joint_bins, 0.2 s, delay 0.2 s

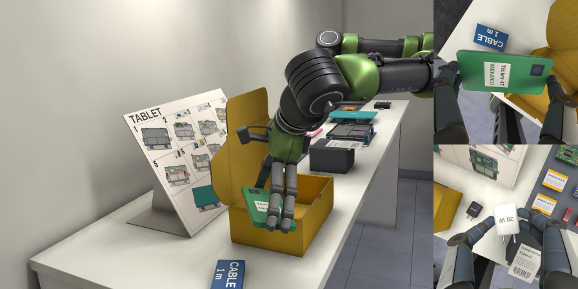R joints -3 -19 116 45 -88 65, 401 -111 961, 40 13 -91, 34 -94 1, 35, tips 0 -25 145, 12 26 146, -12 28 146. L joints 40 -16 109 44 -89 70, 382 357 922, 27 10 -96, 43 -90 3, 126, tips 0 80 143, 12 -81 143, -12 -81 142. Torso joints 786. Base. Camera 216 957 1200, 38 -89 -26, -93 -37 -8

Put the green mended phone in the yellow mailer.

128 128 128 128 128 128 41 128 128 128 128 128 128 128 128 128 98 129 127 125 117 131 255 128 128 128 128 128 128 128 128 128 128 128 128 128
